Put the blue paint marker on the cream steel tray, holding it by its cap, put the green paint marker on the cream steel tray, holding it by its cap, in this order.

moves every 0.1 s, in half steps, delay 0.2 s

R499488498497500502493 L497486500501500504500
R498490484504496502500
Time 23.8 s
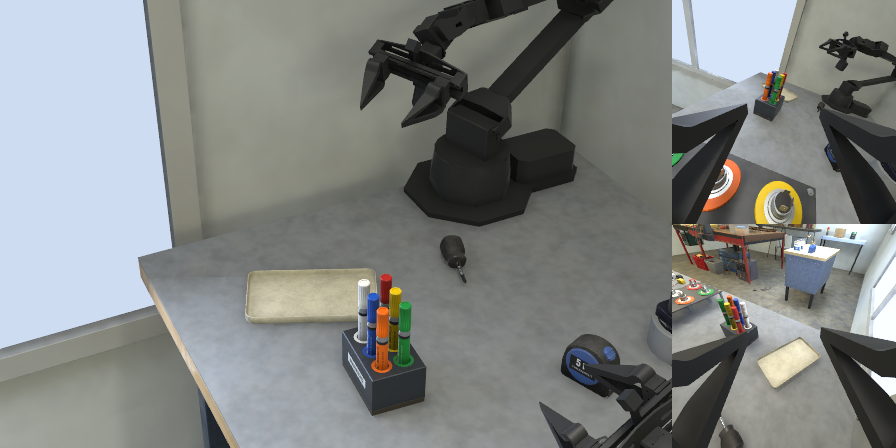C535 R518679577445534424417489555066 L562694458447514584581477554066

R496490461514488499490
R495492424528476497500
R491490392540466497492
R489498368549458496500
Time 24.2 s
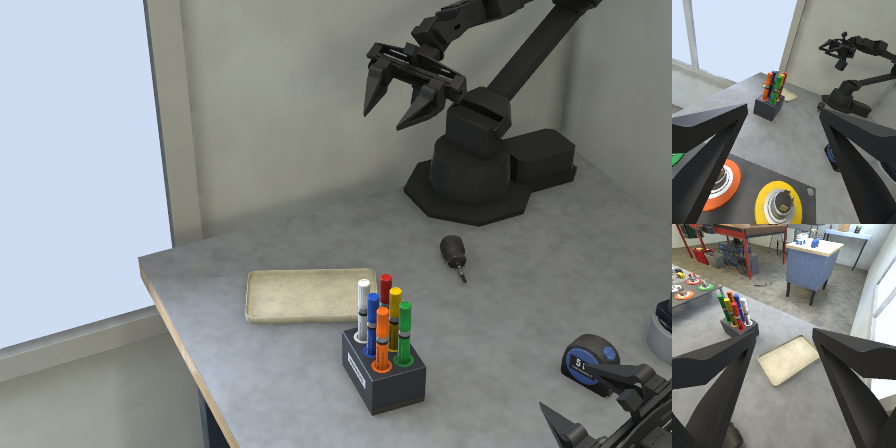C535 R517680572449541424415487551052 L562694458447514584581477554066

R487504355552452493493
R485510349553446491500
R485514346552444489493
R488514344548442487500
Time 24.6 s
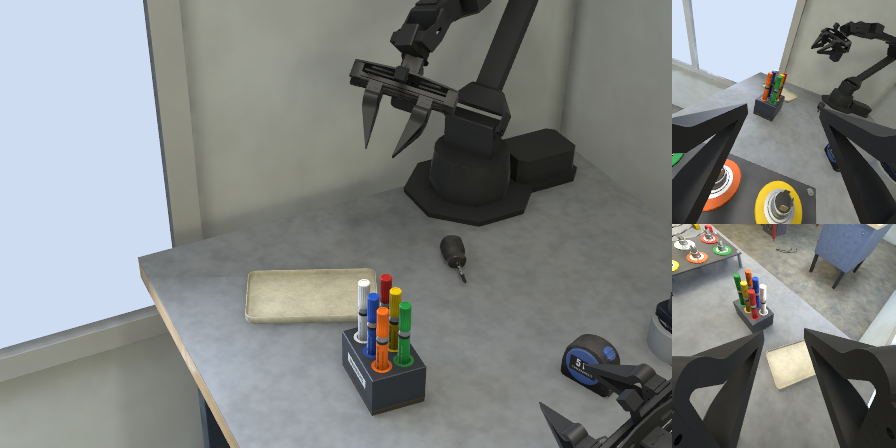C535 R516683552470564430405480523037 L562694458447514584581477554066

R490514343544440485495
R490518350541440484500
R489524358537442482500
R493528383528452484500
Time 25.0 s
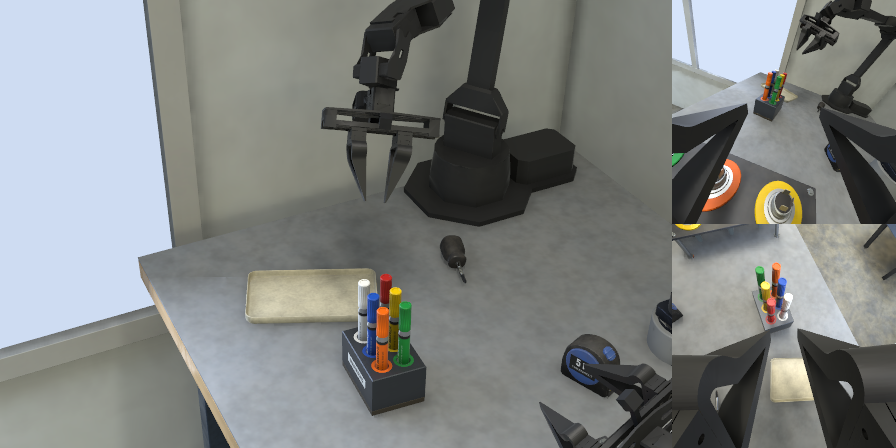C535 R514688528496583445402487487025 L562694458447514584581477554066

R495526414519464488500
R501520444508478494500
R502512469502488496500
R504502482
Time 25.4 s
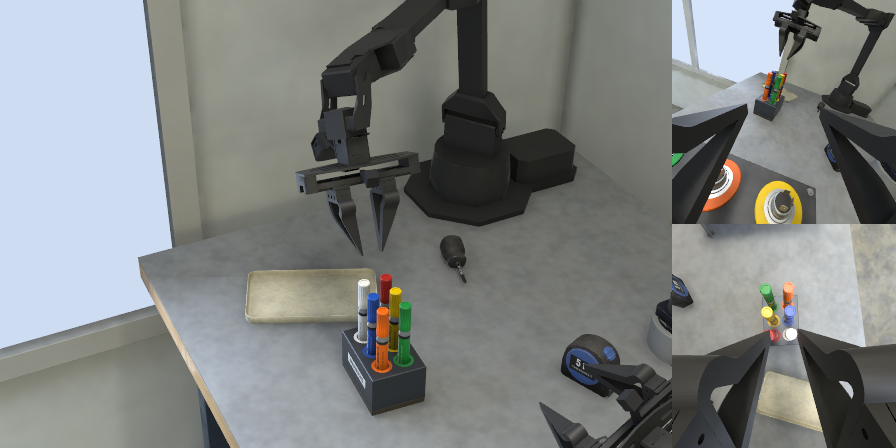C535 R512696514514591460406499465025 L562694458447514584581477554066

hold
hold
hold
R502488479494502505500
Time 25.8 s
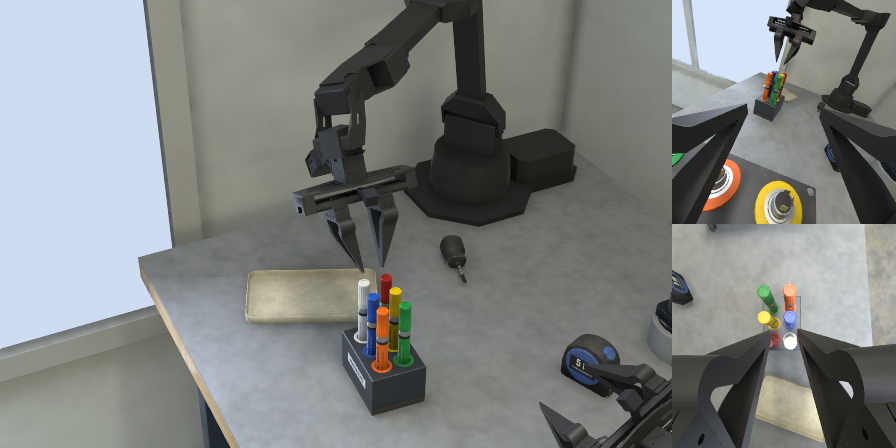C535 R512698513516591461407501463025 L562694458447514584581477554066

R500496467492506506500
R503508460495508506500
R505518464
R507524472495504504500
R506524481
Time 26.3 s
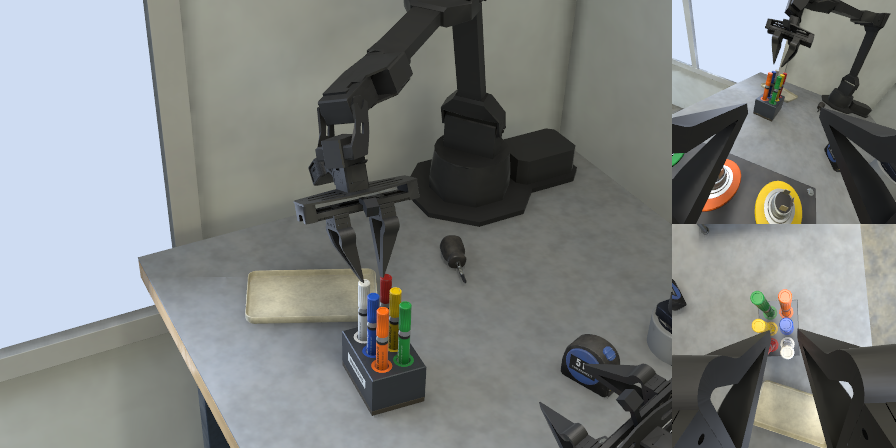C535 R513702509514591461406499466025 L562694458447514584581477554066

R504526489
R505522494497500500500
hold
R506502495
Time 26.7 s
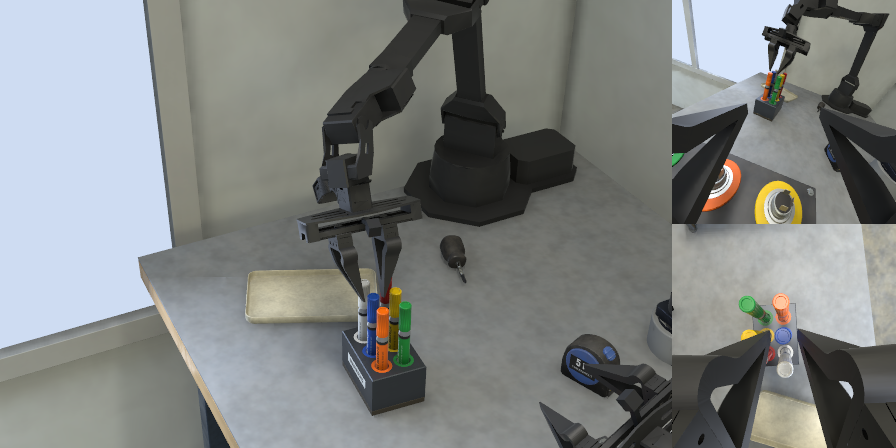C535 R513707507512591460405498468025 L562694458447514584581477554066

R505494496
R505492496497498500475
hold
hold
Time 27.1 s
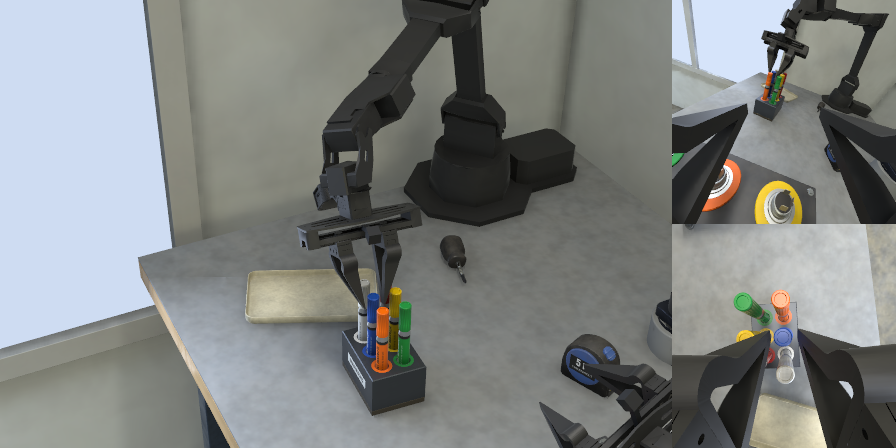C535 R513708507513591459405499467021 L562694458447514584581477554066

hold
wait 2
R501452494495500504500
R498416494492500506500
R500380493
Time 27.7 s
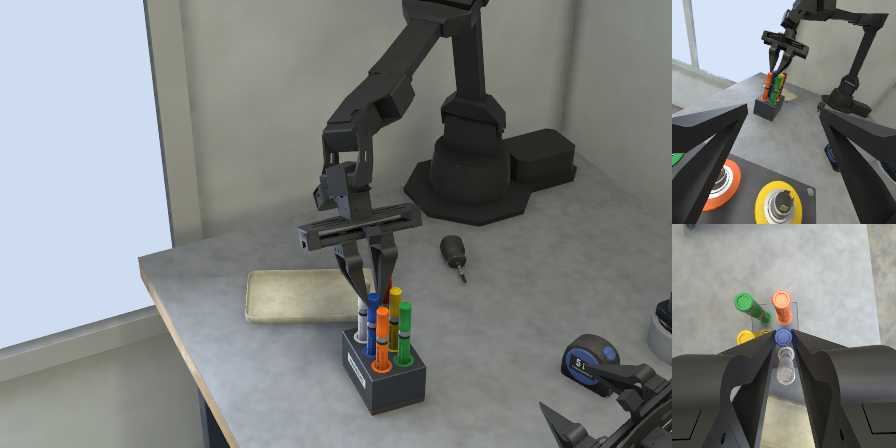C535 R513708507513591460406499467014 L562694458447514584581477554066

R499356496487498510500
R493344500486490521500
R480350507484480535500
R449382525485470551500
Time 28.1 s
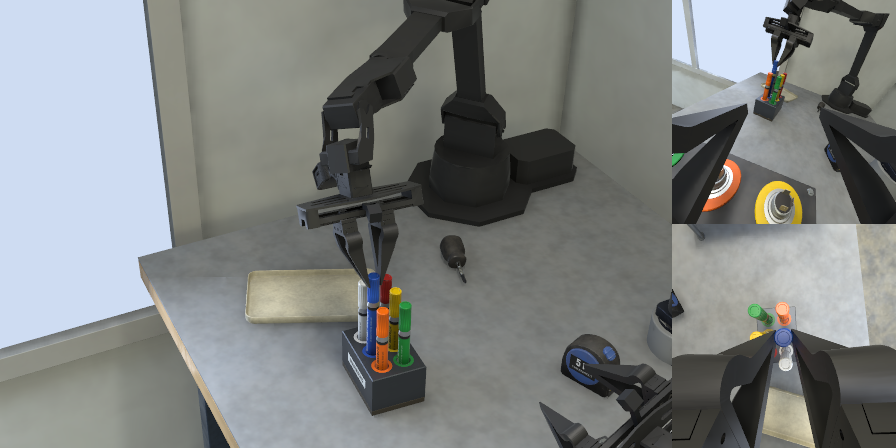C535 R513696507512591460406497466014 L562694458447514584581477554066

R429422545491462562500
R422462566499458566500
R428492584507456567500
R451510591515454564500
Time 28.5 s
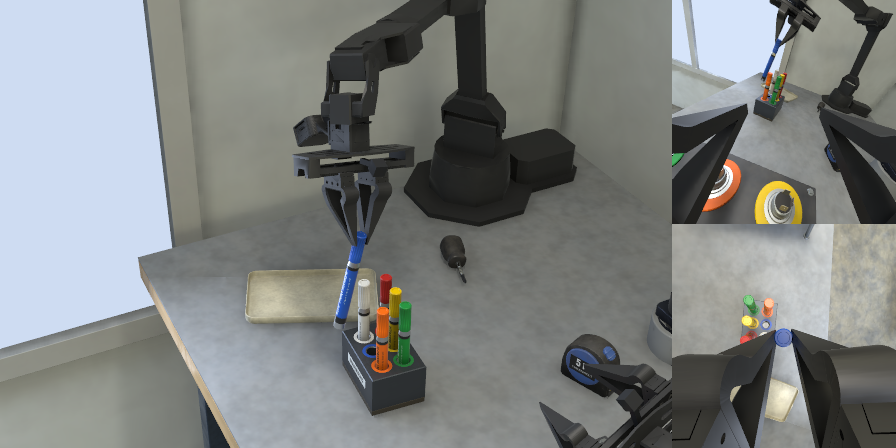C535 R505686512495591458419472448014 L562694458447514584581477554066

R471516592523452560500
R481520592530452557500
R484524592537450552500
R485526591543450545500
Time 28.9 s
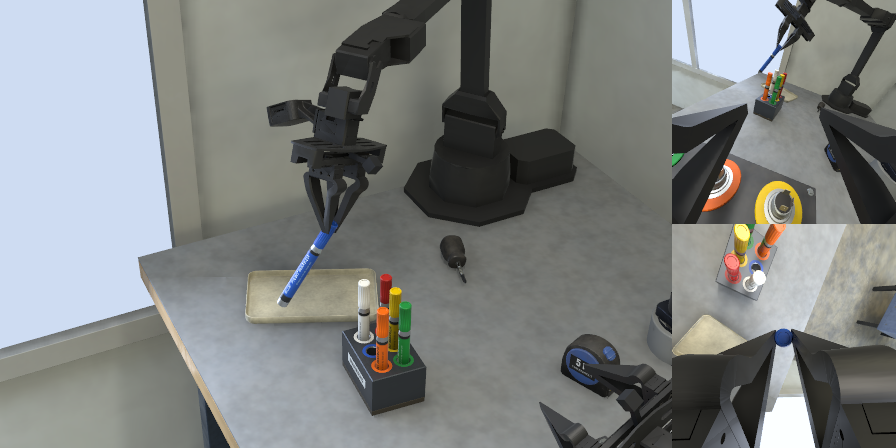C535 R498692526476591467447459425014 L562694458447514584581477554066

R485528591549450539500
R483538588553452531500
R484548582556454521500
R485548566548462514500
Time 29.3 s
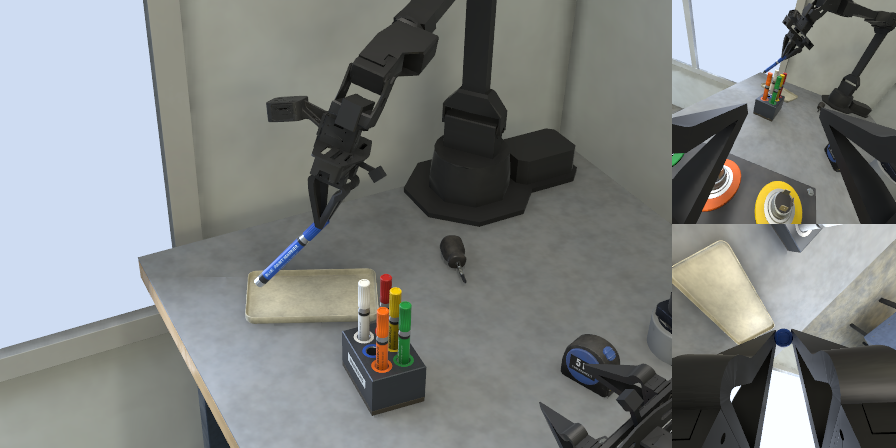C535 R495700540464592484478475406014 L562694458447514584581477554066

R485540551539470508500
R487532532524482505500
R489520518
hold
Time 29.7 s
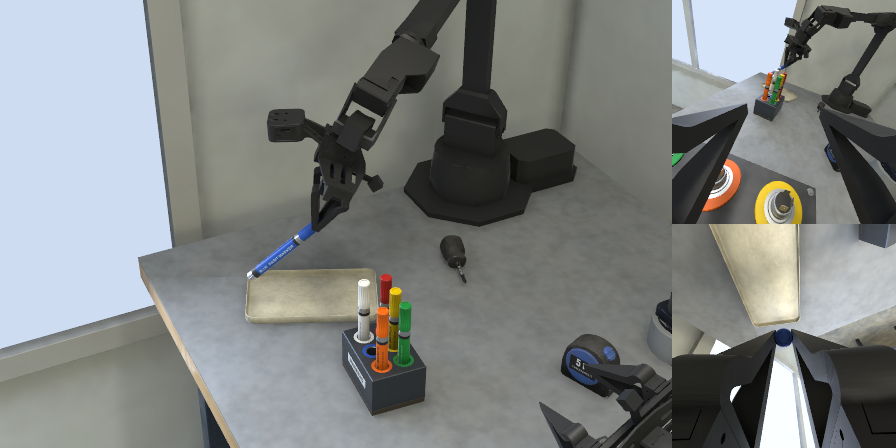C535 R494708549461592499498497400014 L562694458447514584581477554066

hold
hold
hold
R506510495500498503500
R517524490498496504500
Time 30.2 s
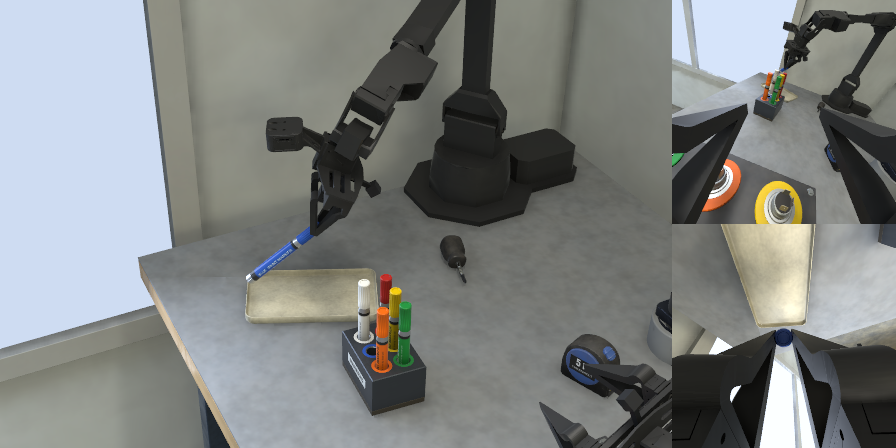C535 R493710550461592500499499400014 L562694458447514584581477554066

R528540487498494504500
R535544484495492504500
R535544486
R533542490
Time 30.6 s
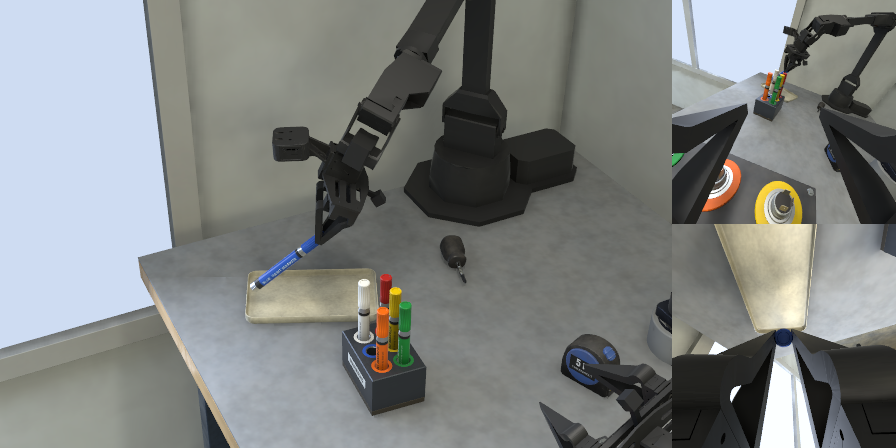C535 R496715549460592499500499400014 L562694458447514584581477554066

R535546494500496503500
R539552496
R543568498500496500500
R542576499
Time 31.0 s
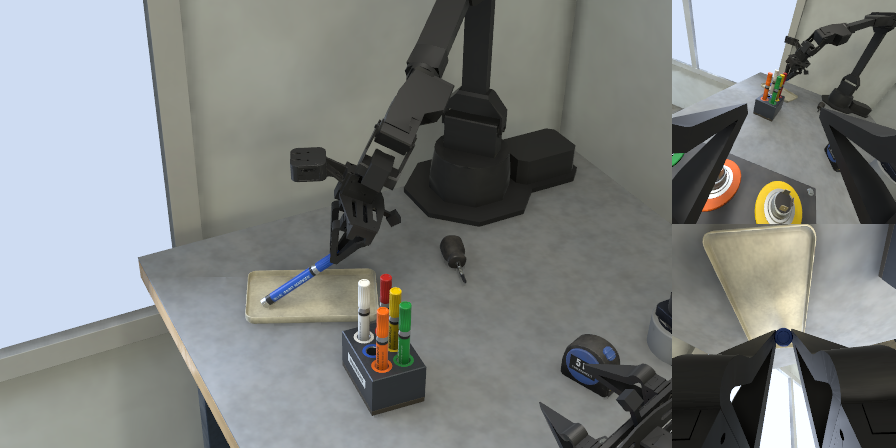C535 R502723548459591498501498400014 L562694458447514584581477554066

R534574499
R526564501
R517550500
R512538499
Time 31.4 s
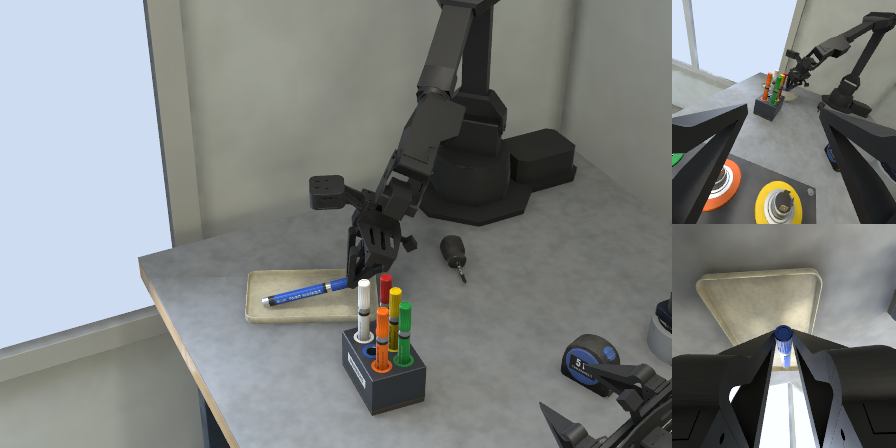C535 R507734548459591497502498400014 L562694458447514584581477554066

hold
R505512496
hold
hold
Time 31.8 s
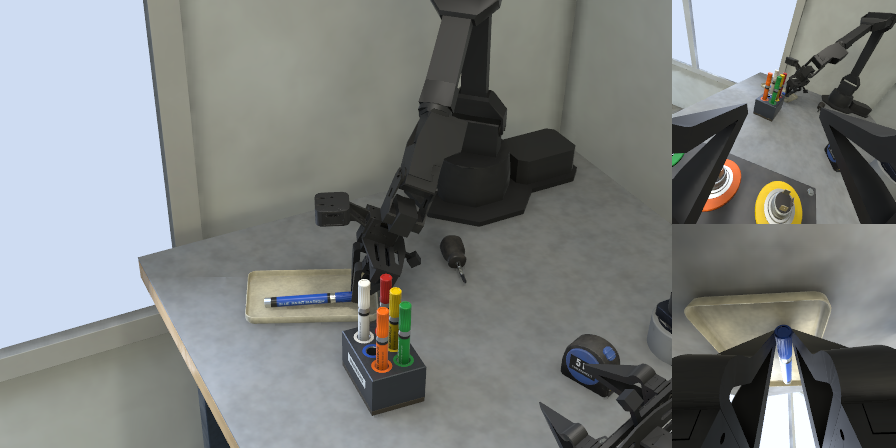C535 R508739548459591497502498400014 L562694458447514584581477554066

R503504498
R503506498497498500511
R503508498
hold
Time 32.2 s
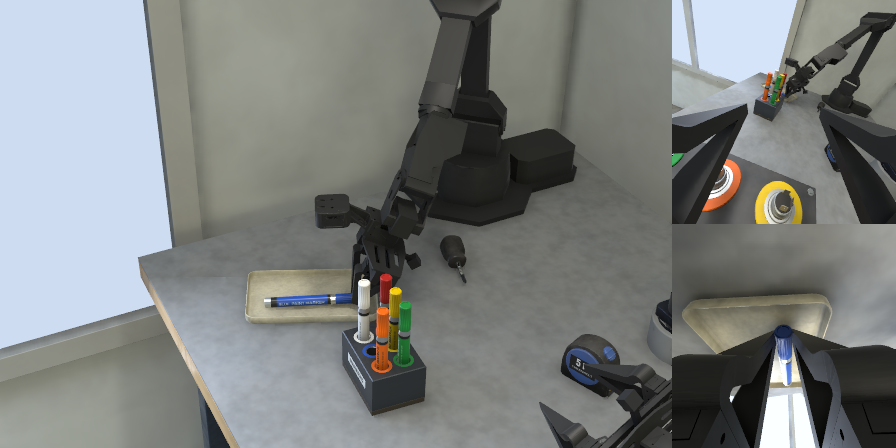C535 R508740548459591497502498400014 L562694458447514584581477554066

hold
R500498497
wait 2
R499464488496498501500
R497430480494492502500
R494394475492474503500
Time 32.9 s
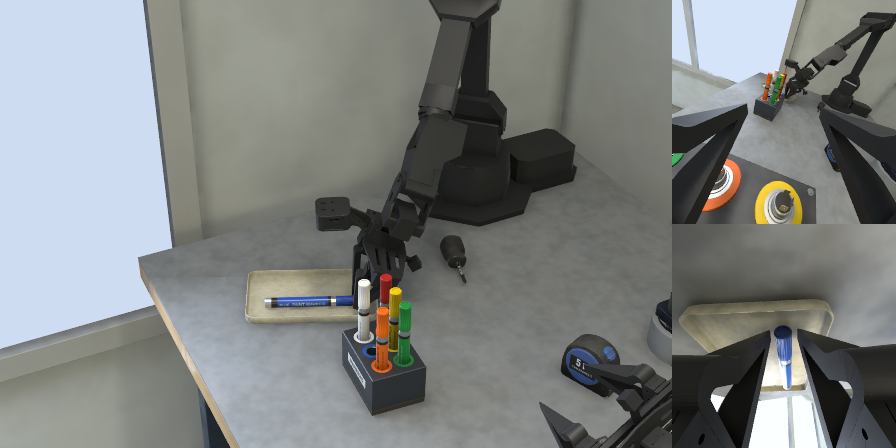C535 R508741548460592497503498400025 L562694458447514584581477554066

R492368469489456506500
R496360465489442506500
R502358459492434506500
R513366443492430506500
